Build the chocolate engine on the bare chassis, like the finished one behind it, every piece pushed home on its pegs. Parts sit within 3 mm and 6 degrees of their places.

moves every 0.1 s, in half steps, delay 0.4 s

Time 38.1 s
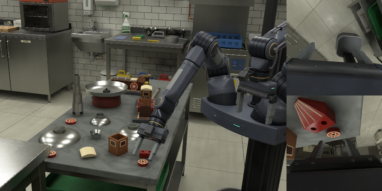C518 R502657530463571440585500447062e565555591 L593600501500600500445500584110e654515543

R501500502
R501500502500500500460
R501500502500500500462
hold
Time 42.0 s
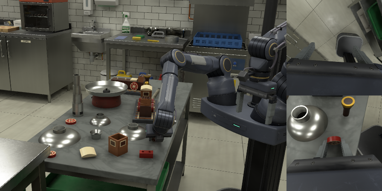C518 R517662584490570571599500514037e534576606 L593600501500600500445500584110e654515543

hold
hold
hold
R501498502490500498500
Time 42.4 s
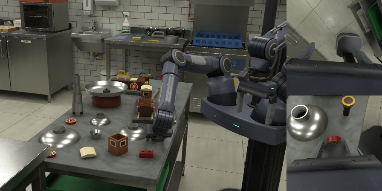C518 R517662583490570570599500514067e534576606 L593600501500600500445500584110e654515543

R501500502480500497500
R501500502464500496500
R502500499450500494500
R500498500445502492500
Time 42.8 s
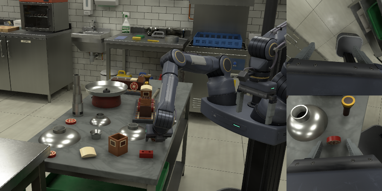C518 R517662583490570570599500514068e534576606 L593600501500600500445500584110e654515543

R501498497444500490500
R501498497454500494500
R501498497469500496460
R502498499485500497460
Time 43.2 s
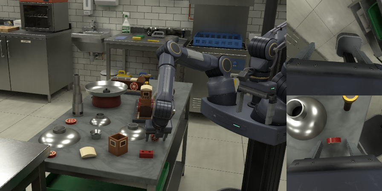C518 R517663583492586551599500514068e529567618 L593600501500600500445500584110e654515543

R501500502495500498460
R501500502500500500460
R501500502500500500460
R501498502500500500462
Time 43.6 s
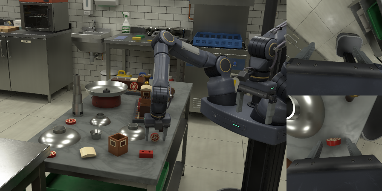C518 R517662582497598520599500514068e524560635 L593600501500600500445500584110e654515543

hold
hold
hold
hold
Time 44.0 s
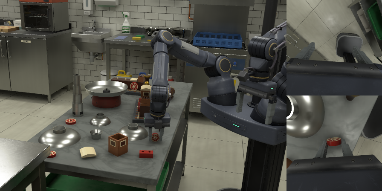C518 R517663582497598517599500514037e523560636 L593600501500600500445500584110e654515543

R501480502
R501454502
R500424500498502501500
R499402503499504503500
R494388514499506503500
R486390530501506502500
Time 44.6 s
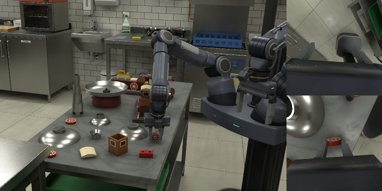C518 R517661583498598518599500514037e523559637 L593600501500600500445500584110e654515543

R467416559502508504500
R449442586500508504500
R441470604499506503500
R439486609501506502500
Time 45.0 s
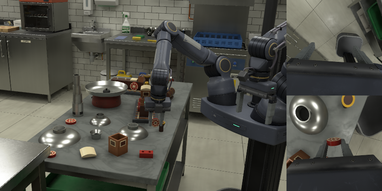C518 R516641583496599516599502511037e528548643 L593600501500600500445500584110e654515543

R439494609502506504500
R440496607500506504500
R439496609500506504500
R440496607500506504500
